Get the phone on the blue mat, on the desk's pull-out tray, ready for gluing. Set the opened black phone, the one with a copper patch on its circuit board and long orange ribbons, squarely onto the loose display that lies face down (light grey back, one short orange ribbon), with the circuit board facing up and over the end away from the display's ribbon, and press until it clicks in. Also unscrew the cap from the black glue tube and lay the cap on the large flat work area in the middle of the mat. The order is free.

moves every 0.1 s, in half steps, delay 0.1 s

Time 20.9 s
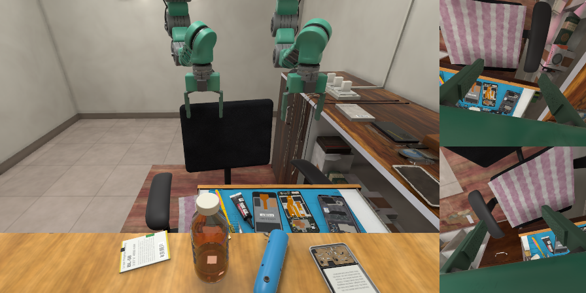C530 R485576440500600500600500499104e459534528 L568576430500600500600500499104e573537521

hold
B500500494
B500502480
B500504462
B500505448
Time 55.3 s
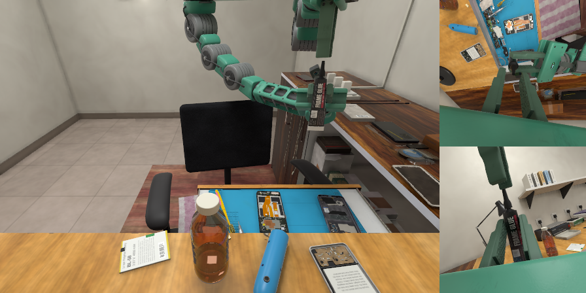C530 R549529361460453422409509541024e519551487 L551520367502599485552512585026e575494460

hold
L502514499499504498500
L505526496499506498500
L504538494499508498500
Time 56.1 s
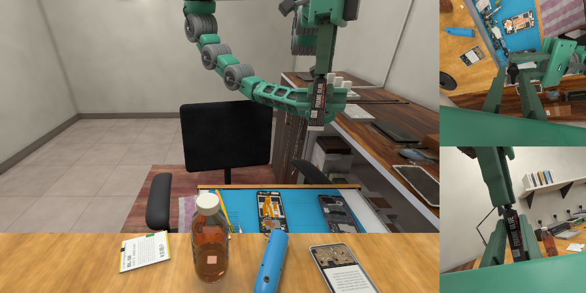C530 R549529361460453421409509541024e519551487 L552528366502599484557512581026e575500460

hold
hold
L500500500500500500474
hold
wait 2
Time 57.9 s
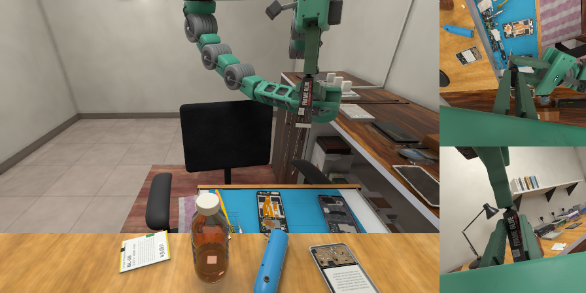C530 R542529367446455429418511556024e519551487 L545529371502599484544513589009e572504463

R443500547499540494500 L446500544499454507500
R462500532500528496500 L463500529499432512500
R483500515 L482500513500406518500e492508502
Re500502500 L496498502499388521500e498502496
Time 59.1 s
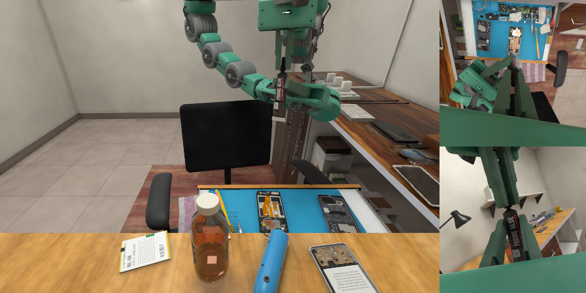C530 R531530376428458445436513575024e520549486 L535529380502599485401504511009e567509466

Re498502501 L503500496497384517500e500502500
L503500496497382517500e501498502
R498502501 L503502496497384517500e503502501
L505498497495384518500e504498503
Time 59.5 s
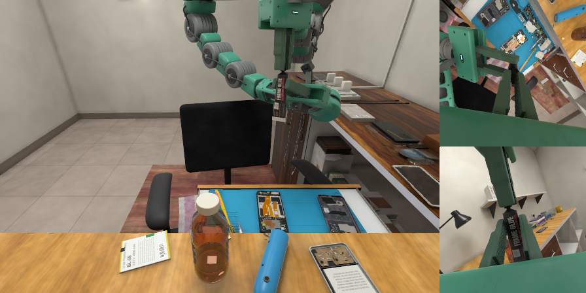C530 R531530376428458445435513575024e520549486 L535529380502599485422492437009e567509466

L505500496495382518500
L505500497495382518500e501504497
Re496504502 L504500498497382517500e502500499
L504500498497384517500e503494501
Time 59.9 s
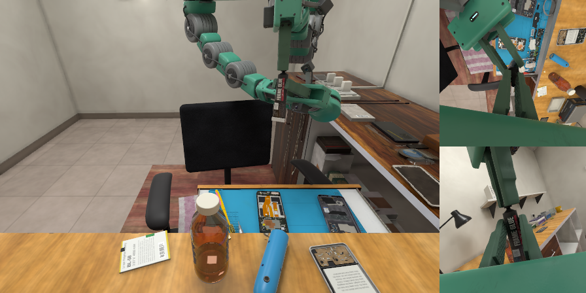C530 R531530376428458445435513575024e520548486 L535529380502599485491485402009e567510466

R497502499500500500500 L504502498498382519500e503498501
L504500498498382519500e503496501
L504500498497382517500e501498502
L502500499497384517500
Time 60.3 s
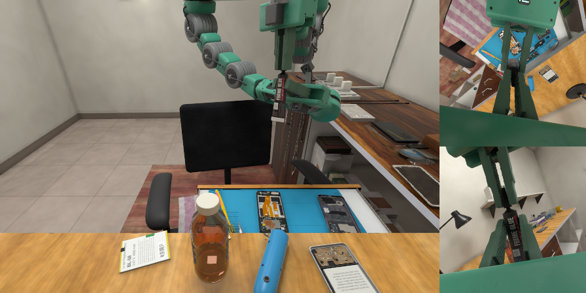C530 R531530376428458446435514575024e520549486 L535528379502599485565487425009e568509466

L502500499497382517500e498504496
R499504498e497502499 L502500499498382519500e500498500
R499504498e497502499 L502500499497384517500
R501508497e497504499 L500500500497384517500
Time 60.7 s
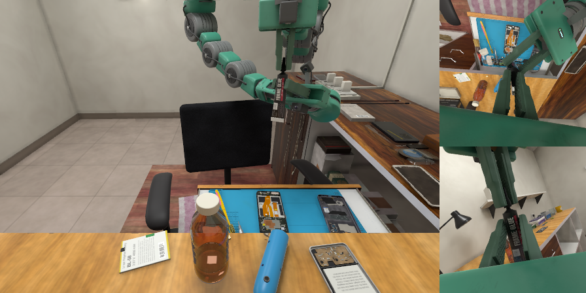C530 R531530376428458446436514575024e520548486 L535528379502599485600497493009e567510466

R499506498e499498498 L498498501497390517500
Re500500500 L498498501497426512500
R502502499 L500500500500468504500
hold
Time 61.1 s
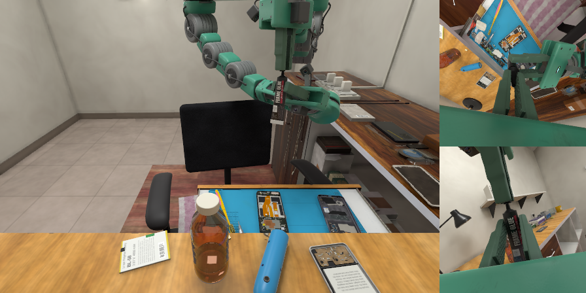C530 R531531376428458446435514575024e520548486 L535528379502599484581508558009e567513465

hold
hold
R500504500 L499492503
R500510500 L499484503
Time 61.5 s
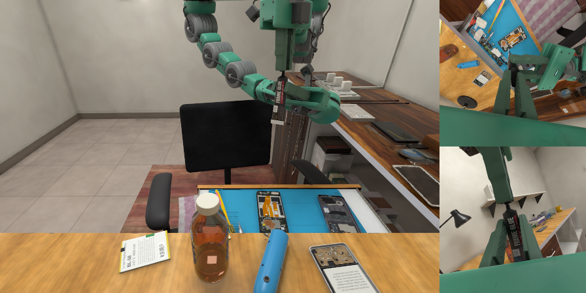C530 R531531376428458446435514575024e521548485 L535529379503599485579507560009e567512464

R499514498 L499474503
R500516496 L502472504
R499516489506498499500 L505480502500502500500
R501518479512496497500 L510490497500506500500
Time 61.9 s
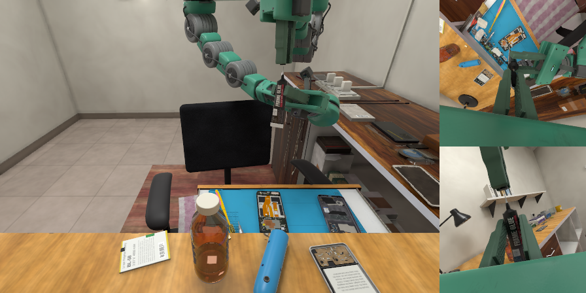C530 R531533375428458446435514575024e521547485 L535525380503599485579507560009e567509465

R500524467522494494500 L518500491500510500500
R501534455531492492500 L525500488500512500500
R501548446542490491500 L532500487502516499500
R502562444549488487500 L533500486501518497500
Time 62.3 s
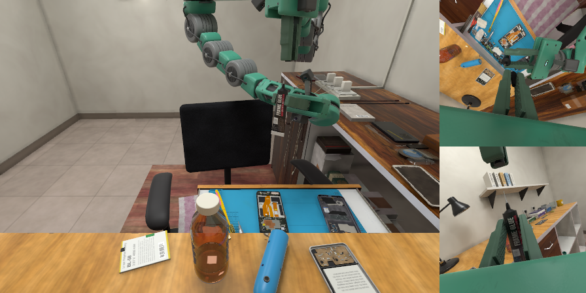C530 R531538370428467438433506574024e521546484 L538523379502599485583507556009e568508464

R504572447551486487500 L533500486501518497500
R504574452551486487500 L535502485502516499500
R502578459552484488500 L535500485502516499500
R503580465551484487500 L535500485502518499500
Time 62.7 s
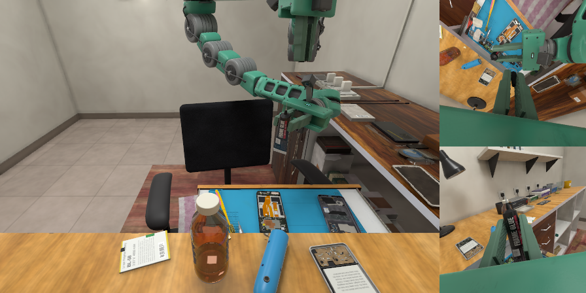C530 R531551360432496427427488568024e520545483 L545523376501599485589506546009e572507463

R502582472549484486500 L533500486499518498500
R502584477549484486500 L533500486499518498500
R497584479547482486500 L535500485501518497500
R497584484545480487500 L533500486502518499500
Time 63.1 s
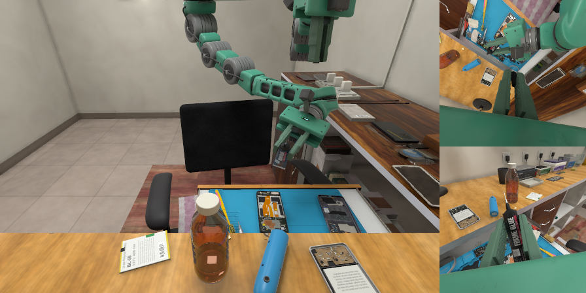C530 R532567354441527424419474553024e518543481 L552524373500599486594505535009e575507462

R494584487544478486500 L529514486502516499500
R491582491543478484500 L523532489502516499500
R488580494541478483500 L514564491501518497500e509542500
R486580498539476484500e480502492 L505592491499518498500e505568506
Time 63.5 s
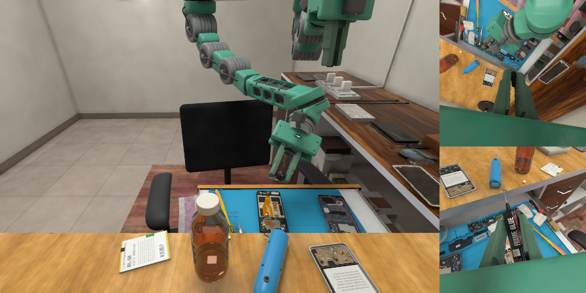C530 R531583351455554429411470533024e513543479 L557526371499599487597504524009e578507460

R482578504536474483500 L497618495502518499500
R477578509536472483500 L494626496502516499500
R475574512535472481500 L491630495502516499500
R473570517534472479500e457516489 L491630495499518498500e498552505
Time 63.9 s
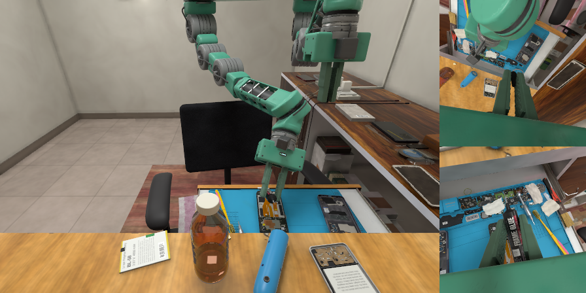C530 R527599351474575439404474510024e506544476 L558547369499599488599503512009e579522461

R470566525533472480500 L493628495499518498500
R468562531533472480500 L492630497500518500500
R469554533529474482500 L492632497500518500500
R471542532524478484500 L493630495500518500500
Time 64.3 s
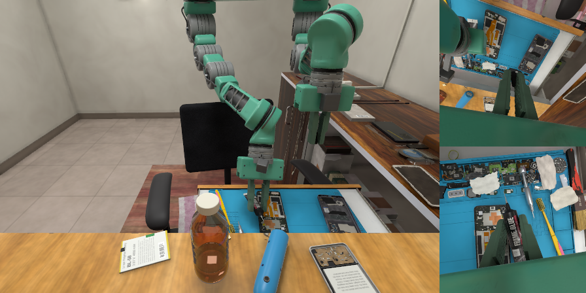C530 R521612356495589454402488487024e498547475 L556572368498599489600502500009e579534464

R478528524516482488500 L492630493499518498500
R484518519511488490500 L493628495499516498500
R494514510506494495500 L493624495499516498500
R497512504 L496614495500514500500
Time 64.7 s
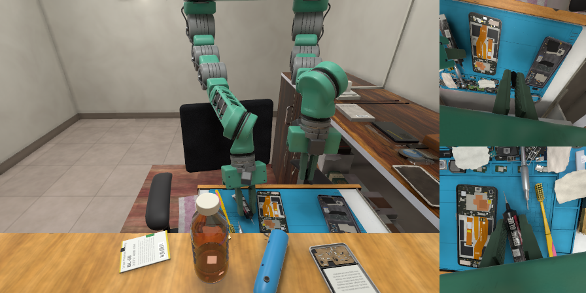C530 R517619361508594466403499474024e492548474 L554598367498599489599501488009e579543465

L496596497500510500500
R500502500 L498572496500506500500
L499548498
L499532498
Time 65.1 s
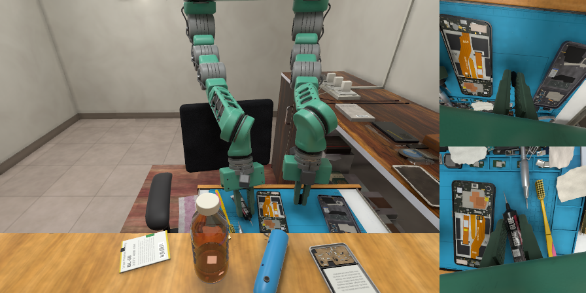C530 R517620361509594467404500473024e492548474 L554617367498599490598500481009e579546464

L500518500
L500510500
hold
L500502500
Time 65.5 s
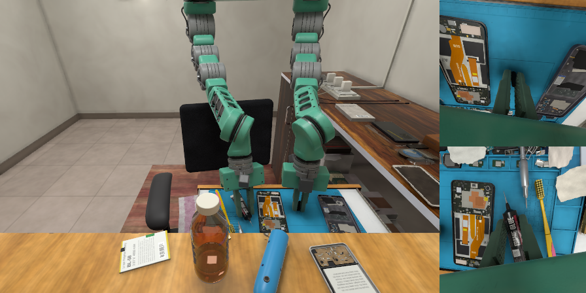C530 R516620361509594467404500473024e492548474 L554622367498599490598500480009e579547464

hold
hold
R500500500500500500510 L500502500500500500513
hold
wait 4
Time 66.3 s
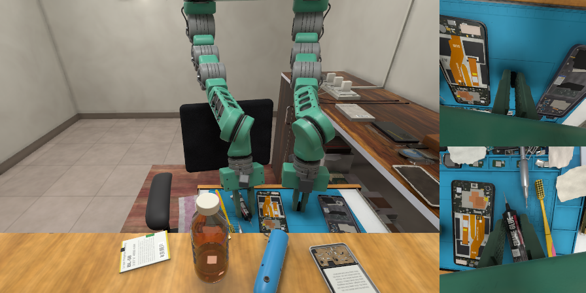C530 R516620361509594467404500473031e492548474 L554622367498599490598500480013e578546464

hold
hold
R502496499 L503498501
R502486499 L503488501
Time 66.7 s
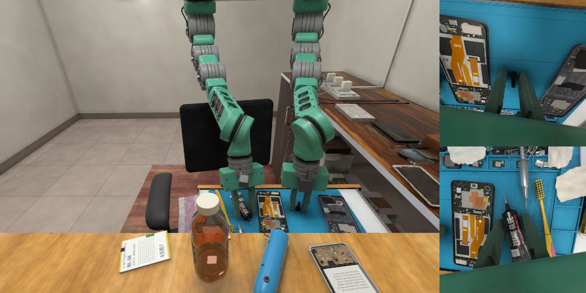C530 R516620361509594467404500473034e492548474 L553622367497599490598500480022e578546464

R500470500 L502472499
R498456501 L501452497
R495440503 L504438500
R487428506 L512428506
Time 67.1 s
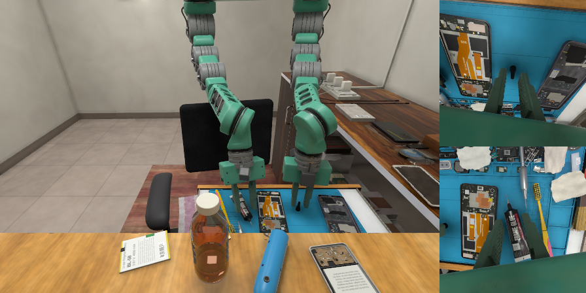C530 R516614361509594467404500473034e492548474 L554615367497599490598500480022e579546464

R482418509 L520418508
R474412510 L525412510
R475418508 L524418508
R479434508 L519434507
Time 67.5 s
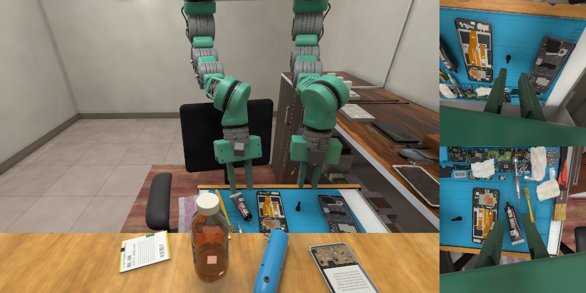C530 R512598363509594467404500473034e490547476 L558599368497599490598501480022e580546466

R487458506 L512456506
R495482503
R498496501
hold
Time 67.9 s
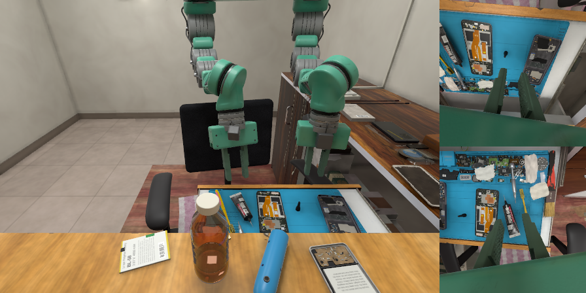C530 R510590364509594467404500473034e489546477 L560592369497599490598501480022e582545467

hold
hold
hold
hold
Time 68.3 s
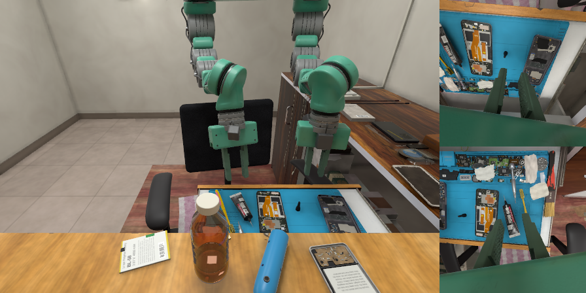C530 R510590364509594467404500473034e489546477 L560592369498599490598500480022e581544467

hold
hold
hold
hold
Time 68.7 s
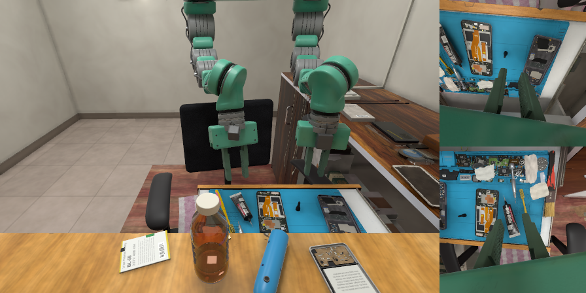C530 R510590364509594467404500473034e489546477 L560592369498599490598500480022e581544467

done
